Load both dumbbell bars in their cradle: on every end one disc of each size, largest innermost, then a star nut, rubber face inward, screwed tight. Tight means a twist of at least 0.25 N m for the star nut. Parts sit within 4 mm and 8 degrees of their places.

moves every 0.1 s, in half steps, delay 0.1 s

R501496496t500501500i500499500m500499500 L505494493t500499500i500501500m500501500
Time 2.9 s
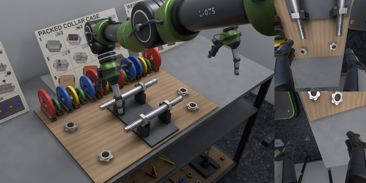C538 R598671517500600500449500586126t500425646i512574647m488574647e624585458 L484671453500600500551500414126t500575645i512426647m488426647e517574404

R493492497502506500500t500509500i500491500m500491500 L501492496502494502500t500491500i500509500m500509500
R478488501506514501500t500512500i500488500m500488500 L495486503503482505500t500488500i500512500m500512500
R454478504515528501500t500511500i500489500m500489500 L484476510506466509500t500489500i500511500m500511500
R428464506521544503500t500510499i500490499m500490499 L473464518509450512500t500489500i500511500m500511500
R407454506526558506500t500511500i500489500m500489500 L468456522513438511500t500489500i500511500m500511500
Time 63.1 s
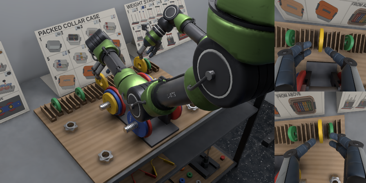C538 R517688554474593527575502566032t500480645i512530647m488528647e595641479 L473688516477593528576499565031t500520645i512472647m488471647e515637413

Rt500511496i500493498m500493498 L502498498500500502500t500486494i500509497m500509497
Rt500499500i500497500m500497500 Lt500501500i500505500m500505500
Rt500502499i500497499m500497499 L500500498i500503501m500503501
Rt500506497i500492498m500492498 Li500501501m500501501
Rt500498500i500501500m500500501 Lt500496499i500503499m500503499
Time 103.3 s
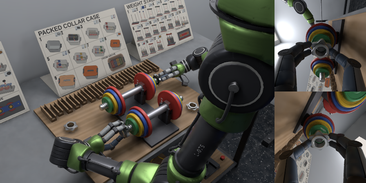C538 R532696518425497434544424452040t500473644i512529646m488529647e613652471 L496695437576499565492599511039t500527644i512471646m488471646e532662363

R499498496467500473500 L506498501533500529500
R499498496462498469500 L506498501538500532500
R499498496462498468500 L506498501538500534500
R499498496460498466500 L506498501540500534500
R499498496460500466500 L506498501540500534500
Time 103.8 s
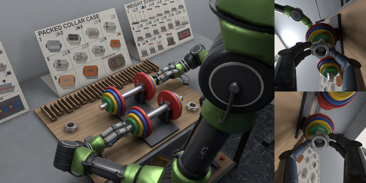C538 R531696517424496435531410469039t500472644i512529646m488529647e611650474 L496695437577499564475592531039t500527644i512471646m488471646e535663361

R500498498462500468500 L506500501538500532500
R504498501472500476500 L502498498528500524500
R507498505 L499498494
hold
L499498494
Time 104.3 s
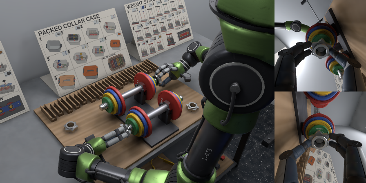C538 R531696517423497436512401490040t500472644i512529647m488529647e609647478 L496695437577500564459576550039t500527644i512471646m488471646e538663360

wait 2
R506498501t500512497i500489497m500488497 L501500496t500488497i500511498m500511498
R504498499t500499500i500499500m500499500 L502500498500500500500t500499500i500500501m500500501
R504494499t500499500i500501500m500501500 L503498497t500501500i500499500m500499500
R503490497t500498500i500503500m500503500 L507494494t500502500i500498500m500498500
R503478495t500497500i500504500m500504500 L514484491t500503499i500497499m500497499
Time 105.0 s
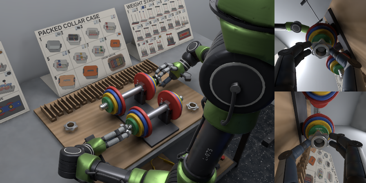C538 R531695518423497436511401491044t500470645i512530647m488530647e608647479 L496695437577500564458576550043t500529645i512469647m488469647e538663360

R504468491500500502500t500493500i500508500m500508500 L517472486500500498500t500509500i500492500m500492500
R514464478505502505500t500484500i500515500m500515500 L515458493494498493500t500518500i500484500m500484500
R523462464512504508500t500476500i500521500m500521500 L506444501487494489500t500526499i500478500m500477500
R533460447517506511500t500475498i500520499m500520499 L502430510482492484500t500527498i500480500m500480500
R538454442517506513500t500480497i500514499 L500422510480492482500t500522498
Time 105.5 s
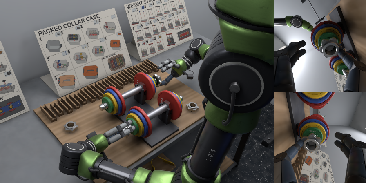C538 R533690515423498437513402487086t500445645i512548647m488548647e612651472 L498689436575500566460579546087t500555645i512451647m488451647e542664358

R530444452517506513500t500487498 L508424498479492480500
R518434469517506513500t500495500i500503500m500503500 L519432483479492480500t500504500
R497432495517506513500t500502501 L533454466479490480500t500498501
R481438515517506513500t500507502 L543480455481492480500t500492503
R463452537515506511500t500512503 L549514446484494483500t500484505
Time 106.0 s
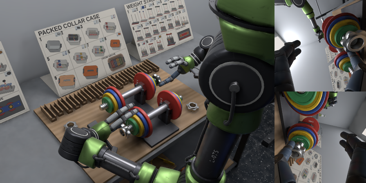C538 R538680508420500440518405476116t500425642i512558646m488558647e619659457 L499676437571500571467588533122t500581639i512443647m488442647e544664357

R451466554t500513504 L553544437482498484500t500475508
R505500487502500502500t500508502 L502496491500500500500i500494500m500495500 B500500500
Lt500468511
Rt500495499 Lt500466511
Rt500492499 Lt500473506
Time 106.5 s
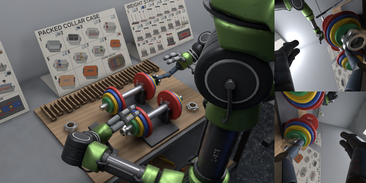C538 R535678510420501440517405475093t500448647i512558646m488558647e618658458 L499676436570498571463584539118t500573642i512439647m488439647e548664356

Lt500490502
Rt500499499 Lt500507499
Lt500514498
hold
Lt500507498
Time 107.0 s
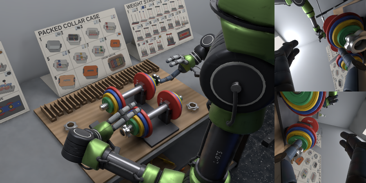C538 R538679507420500440517404476098t500443646i512558646m488558647e619659457 L500675436570499572466587535104t500559647i512437647m488438647e547664356

Rt500497500 Lt500505498
Rt500497500 L500500498498500498500t500501499i500503500m500504500
R503494497508502506500 L493502504488500490500t500498499i500504500
R503490495515504511500 L484502510480500484500
R500488498515504511500 L484504510480500484500t500499500i500501500m500502500
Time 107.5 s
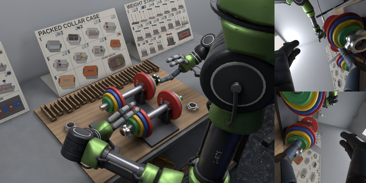C538 R538678507420500440519405475100t500441646i512558646m488558647e619659456 L500674436570499572468589533102t500559646i512440647m488441647e546664356

R497488503t500498500 L489506507t500492501i500507501m500508501
Lt500486501i500511501m500512501
R497494505 Lt500488501m500510501
Rt500496499 L500500500t500507498i500497499m500495499
Lt500511499i500493499m500491499
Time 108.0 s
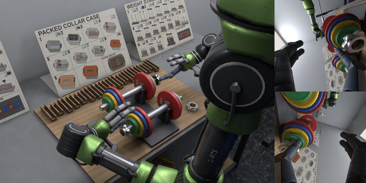C538 R538677507419500441522407470099t500442646i512558646m488558647e620660455 L498675437570500572473593526081t500548647i512449648m488451648e543664358

hold
Lt500505499
R502496498t500495499
R506492492 L498498502t500501500
R503484495t500495499
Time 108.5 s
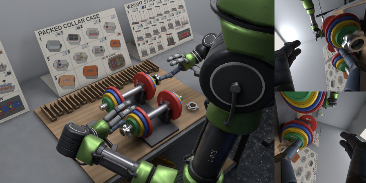C538 R538676507419500441522407470100t500441646i512558646m488558647e620660455 L498675437570500572473593526100t500559645i512442647m488442647e542664358

R494476508 L500500500
R487478515500500502500t500501500
R485490518t500503500 L503504495
R489506513t500503501 L503504495
R492514508 L505504495
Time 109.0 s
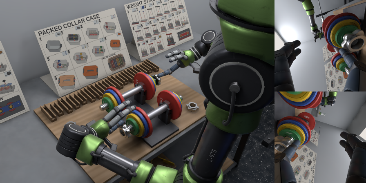C538 R536673509419500442522407469102t500439645i512558646m488558647e619659456 L498676437570500572473593526100t500560646i512442647m488442647e542664358

R495512505
L503502497
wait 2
Lt500501499
Rt500499499
R500498500 L503498497
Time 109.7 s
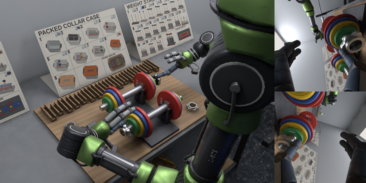C538 R535675510419500442522407469100t500442646i512558646m488558647e618658458 L498676437570500572473593526099t500558646i512442647m488442647e543664358

R492494508 L510492490
R481492517 L518488480
R468500532 L531492464t500501500
R460514540t500498500 L541504454
R463538537 L544528451
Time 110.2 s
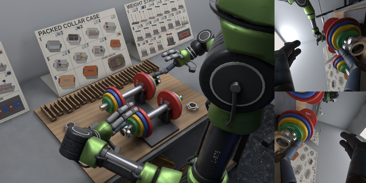C538 R533675513419499441523407470099t500442645i512558646m488558647e617657461 L500675435570500572473593526100t500559645i512442647m488442647e545664357

R473556527 L538550461
R493568506 L520566481
R509570484t500497499 L502572502t500504500
R529556463t500496499 L482564522
R540536448 L468546540t500506499
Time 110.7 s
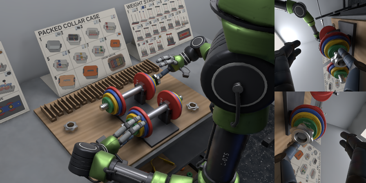C538 R528686516419499441523408469100t500441645i512558646m488558647e613654467 L506686429570500572474593526097t500557646i512442647m488442647e553664354

R544504441t500498500 L456518553
R543476443 L457490555
R534450458t500501500 L463460545
R519434473t500503501 L476440532
R498428498t500504501 L496430509t500499500
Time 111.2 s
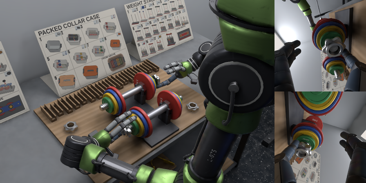C538 R536686507419500442522408469105t500437645i512558646m488558647e619659455 L499688438570500572474593526103t500563645i512442647m488442647e543664358

R480430521t500506501 L514430489t500498501
R462448541t500506501 L531444466t500496501
R453472554 L543464453
R452506552 L553496443t500493501
R459532544 L551522445t500496501
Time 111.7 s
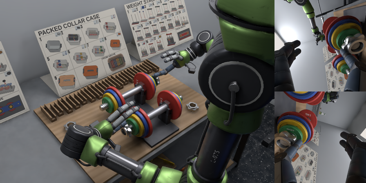C538 R531675512419500441522407470097t500444646i512558646m488558647e617658459 L501675436569500572472592526100t500559645i512442647m488442647e545664357

R473556527t500498500 L542550458
R488568509t500497500 L523566476t500501500
R509568486t500496499 L504572499t500502500
R525560464t500495499 L484566520t500504499
R540534448t500496499 L470546540t500505499
